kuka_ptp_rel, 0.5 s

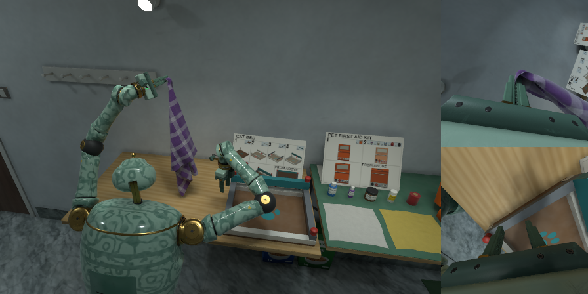R joints 152 66 -93 114 -122 149 -78, 457 -323 978, -1 0 -100, 94 -35 0, 46. L joints 160 10 -58 60 -124 63 -53, 559 -34 1472, 74 -65 16, -13 -37 -92, 2. Torso joints 94. Base. Camera -599 -469 1834, 85 14 -51, 16 -99 0

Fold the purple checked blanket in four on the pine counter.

R: PTP_REL {A1 0.07, A2 -0.04, A3 0.00, A4 -0.02, A5 -0.01, A6 0.07, A7 -0.02}
L: PTP_REL {A1 2.76, A2 13.21, A3 4.31, A4 15.19, A5 1.15, A6 26.91, A7 -9.90}
L: GRIP(0.0)
SET_base({forward -0.1, left -0.1, turn_left -0.04})
